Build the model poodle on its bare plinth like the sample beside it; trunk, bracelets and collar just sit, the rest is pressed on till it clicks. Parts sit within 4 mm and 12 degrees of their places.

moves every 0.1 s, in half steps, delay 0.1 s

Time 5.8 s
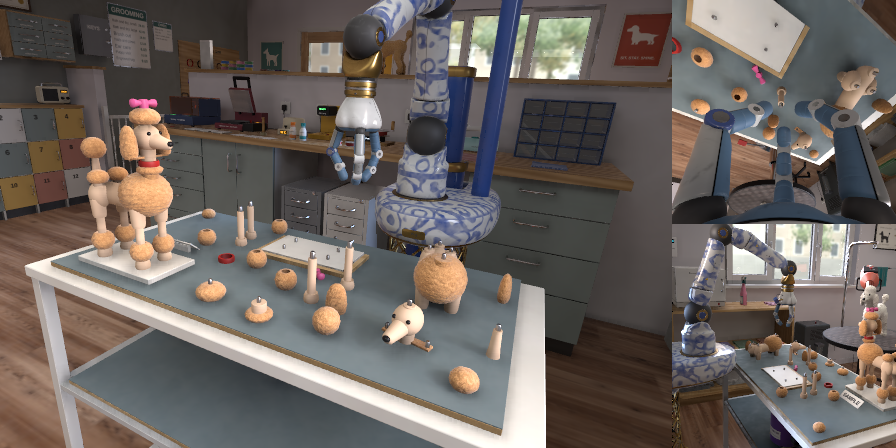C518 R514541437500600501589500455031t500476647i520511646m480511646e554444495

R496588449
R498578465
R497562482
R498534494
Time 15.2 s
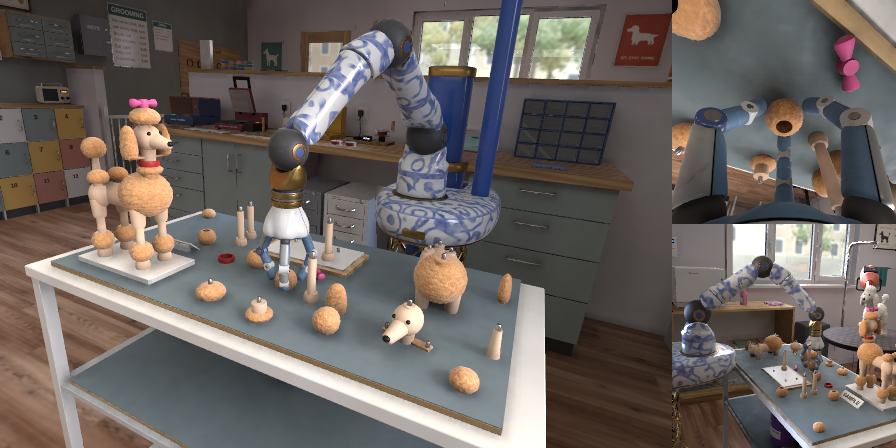C518 R482587424500600500589500455045t500471647i527516646m473516646e528472468

Rt500505500i496498500m503498500
Rt500500499i501500500m503498500
R500496500t500502499i499499499m501499499
R501480502t500505498i494496498m505497498
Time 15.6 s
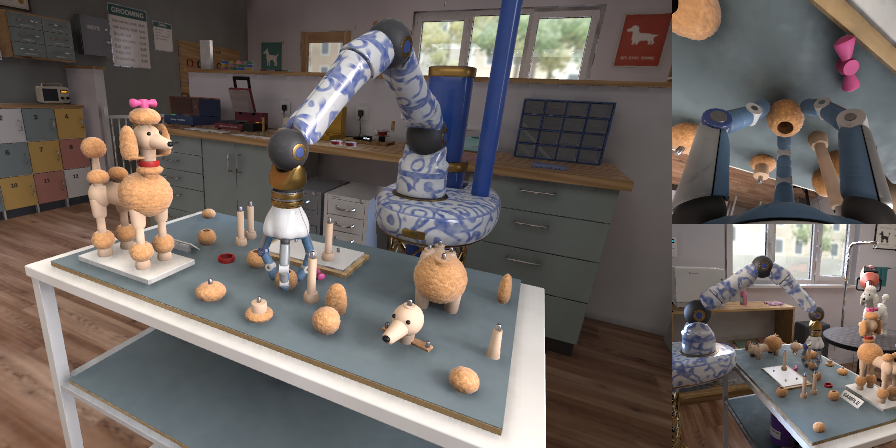C518 R482587424500600500589500455041t500473647i526515647m475514647e528472468

R501458504t500509497i489493496m509495496
R508432514t500510497i488493496m510494496
R517412525
R529408541
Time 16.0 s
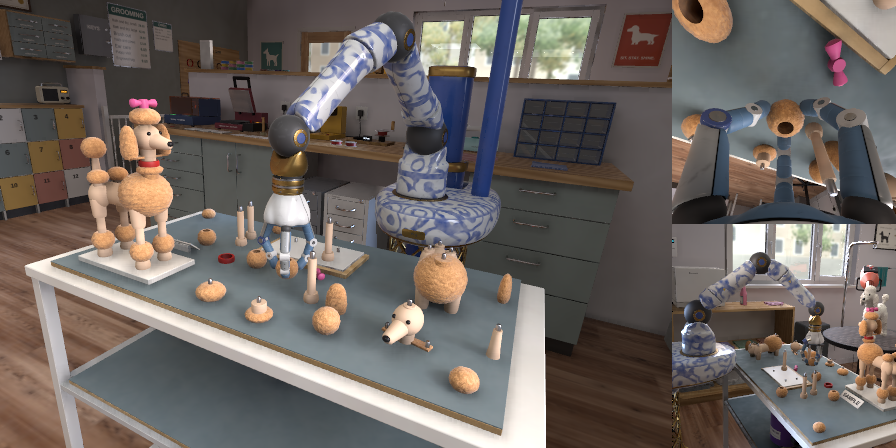C518 R483576426499600500589500455039t500475646i524515646m476514646e532464474

R536418555t500508497
R543428565e550438561
R549436573e553442565
R552446578
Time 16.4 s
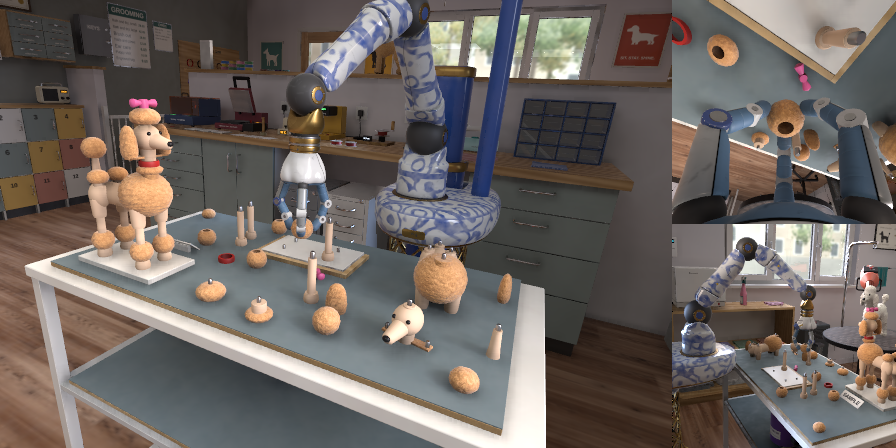C518 R491560438499600499589501455038t500475646i524515646m476514646e543450487

R550456579
R544478567
R534496549
R518504526t500507498i491494497m509496498
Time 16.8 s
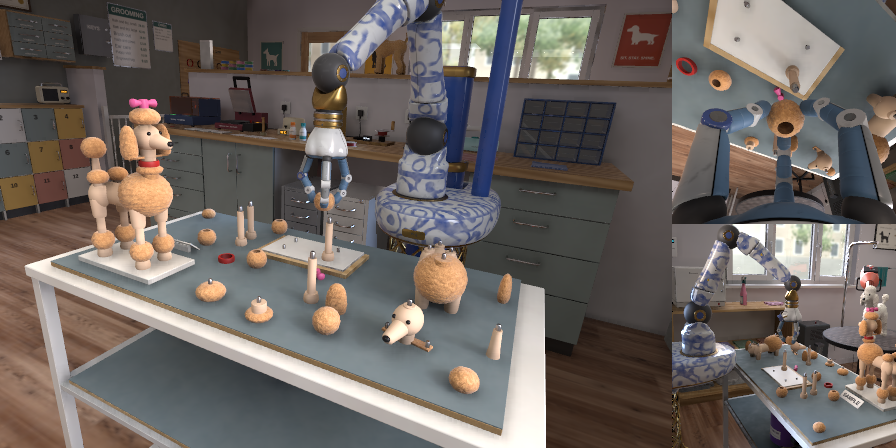C518 R501552453499600499589501455038t500475646i524515646m476514646e551443500

Rt500506498i493494497m507496498
Rt500505498i493495497
R500500500502500499500
hold
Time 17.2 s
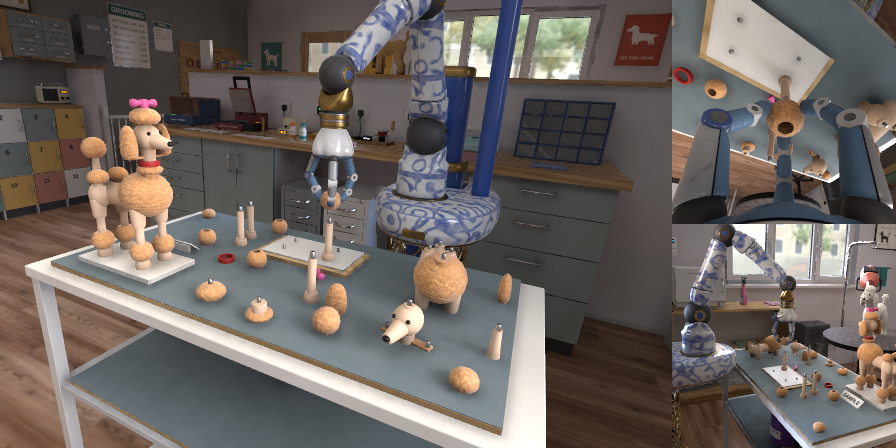C518 R502553455499600500589500455039t500474646i525515646m476514646e551442501

hold
hold
R499514498
R499528498500500497500
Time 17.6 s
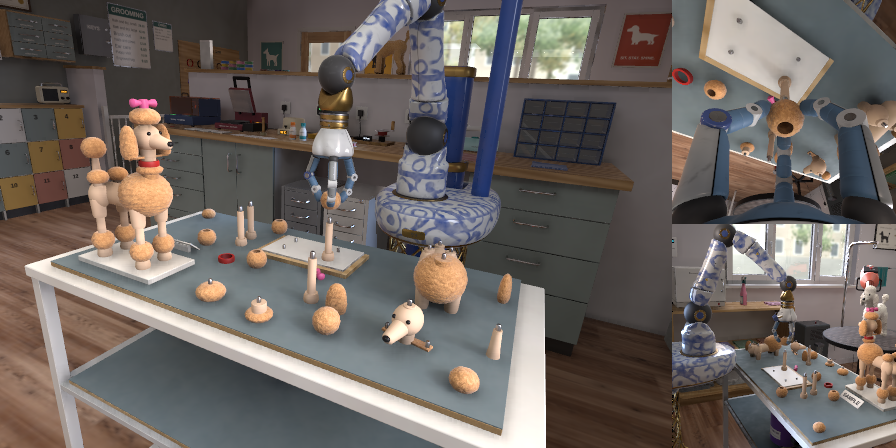C518 R502554455500600500589500455039t500474646i524514646m476514646e550443500

R500526500
R500516500
R501520502
R500536500
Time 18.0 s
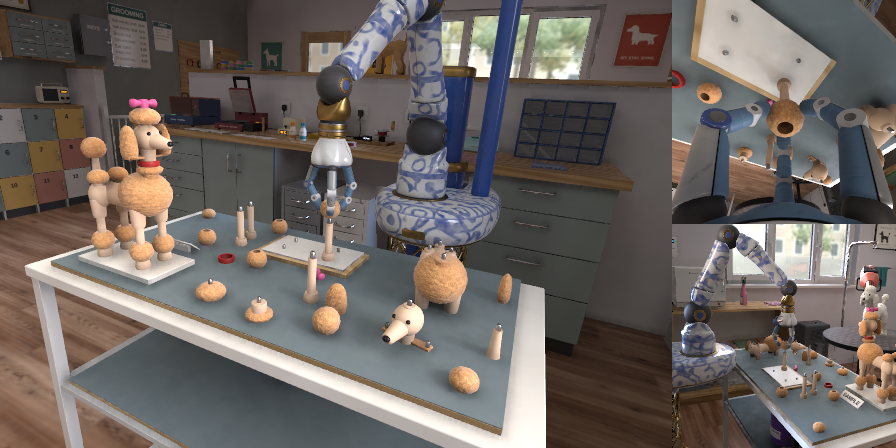C518 R502559455501600500589499455039t500474646i524514646m476514646e548444497

R500552500
R500560500
R500564500
R500562500t500507498i491494497m509496497
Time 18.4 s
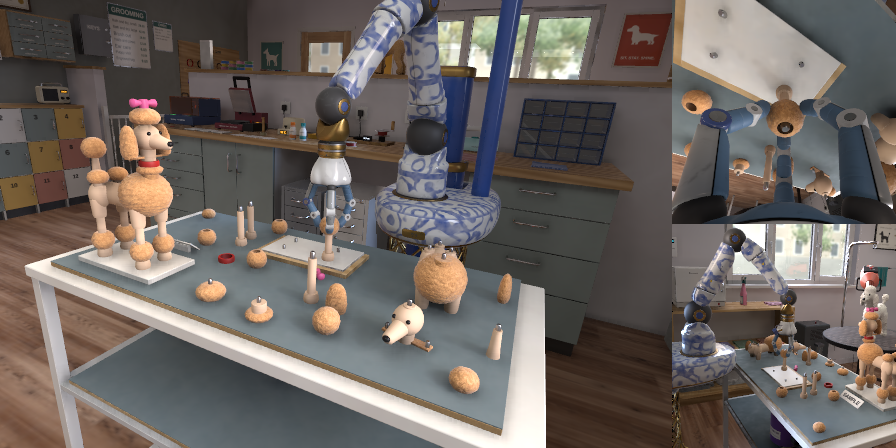C518 R502571455501600501589499455039t500474646i524514646m476514646e544448491

R500550500t500508497i490494496m510495496
R500534500t500509497m511495496
R500518500t500507498i491494497m509496497
Rt500506499i493495498m507497498
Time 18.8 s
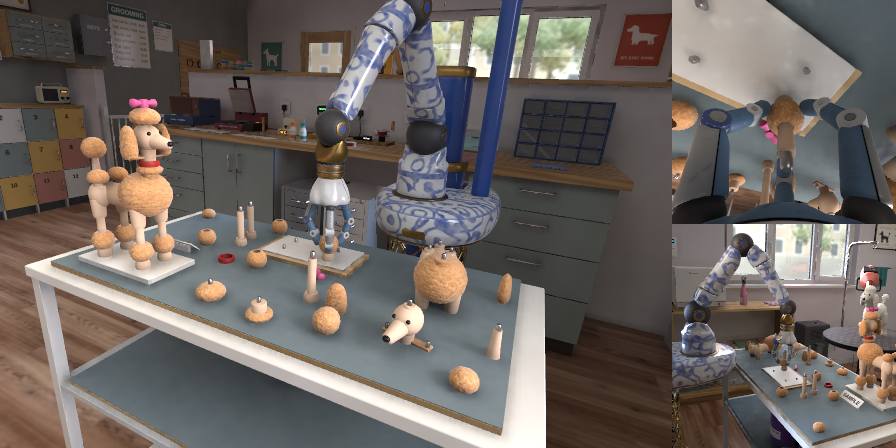C518 R502579455501600501589499455039t500475646i525514646m476514646e540451487

Rt500506498i492495497
Rt500507498i490494497m508495497
Rt500506498i492495497m507496498
R500500500t500502499i497498499m502499499
R500498500t500499500i501500500m499500500
Rt500498500i501501500m499501500
Rt500498500i502501500m498501500
Rt500497500i502501500m498501500
Rt500493500i505503500m495503500
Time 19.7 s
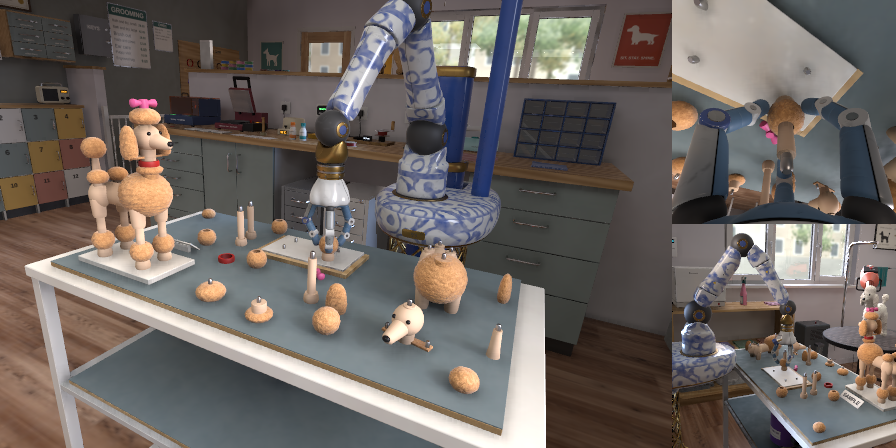C518 R502579455501600500589499455044t500472647i527516646m474516646e540451487

Ri504502500m496502500
Ri502501500
R500496500
R500482500
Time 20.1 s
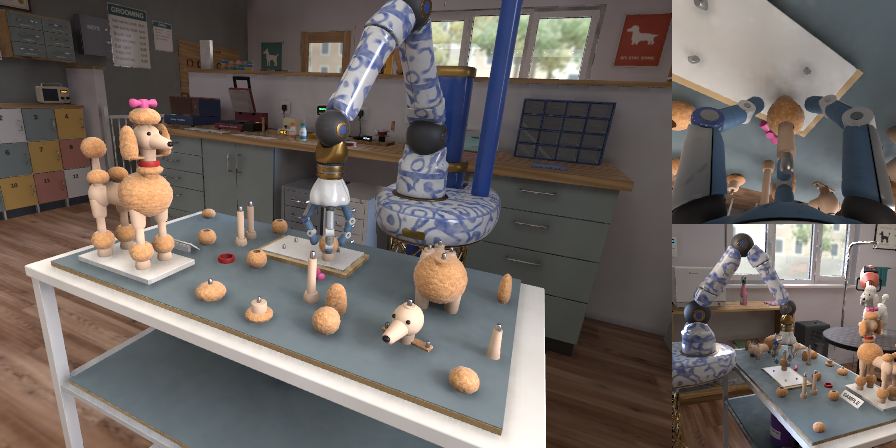C518 R502578455501600501589499455053t500466647i530518647m470518646e540451487

R500462500
R500434500
R499416496t500503500i498499500m501499500
R495422472t500509500i493496500m506496500
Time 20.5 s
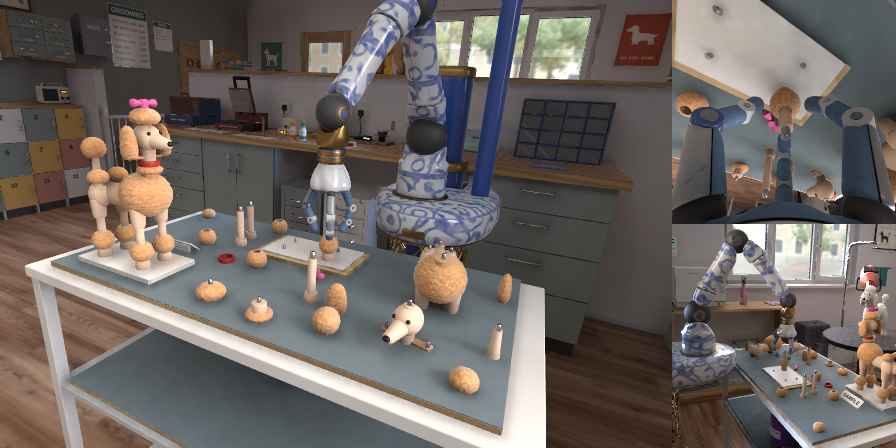C518 R502566455501600500589499455053t500466647i530517647m470518646e545446494

R490442441t500506500i495497500m504497500
R488466416t500504499i495497499m505497499e501516463
R486482407t500502500i499499500m500500501e492526447
R486492403498500501500t500504500i496498500m503498500e487532443
